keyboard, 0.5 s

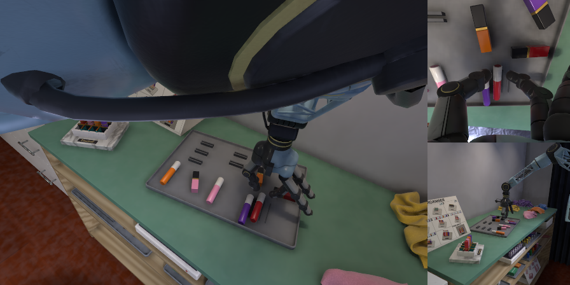R 192 528 422, 3 100 -1, 90 -3 -43, 27, tips 0 -26 176, 30 124 158, 0 24 178, -30 124 157. Camera 581, 5 65 76, 100 -8 0

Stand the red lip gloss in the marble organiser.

> f1 j1
